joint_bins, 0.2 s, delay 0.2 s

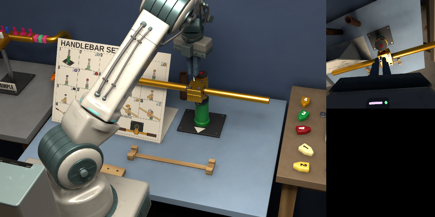R joints 38 44 40 89 -32 58 -155, 615 -120 1026, 0 -1 -100, -24 -97 1, 9. Torso joints 605. Base. Camera -553 -461 1860, 73 28 -63, 31 -95 -6

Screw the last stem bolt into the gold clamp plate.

128 129 127 129 127 126 129 1 128 128 128 128
